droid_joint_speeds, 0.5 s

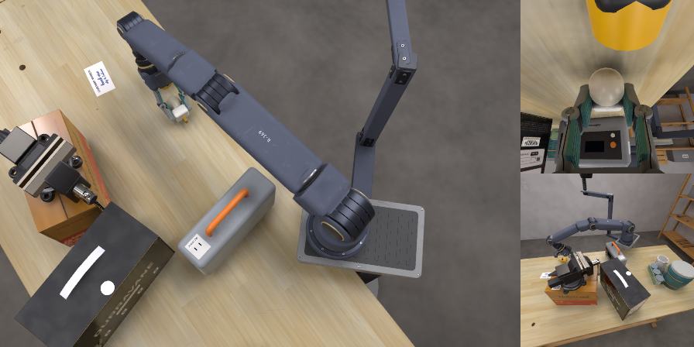R joints 32 72 -10 40 15 103 7, 514 -252 34, -39 41 -83, -72 -69 0, 35. Camera 229 242 1164, 5 -30 -95, -99 -15 -1

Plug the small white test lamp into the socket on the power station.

[-0.35, -1.02, -0.13, 1.48, 0.10, -1.02, 0.42, 1.00]
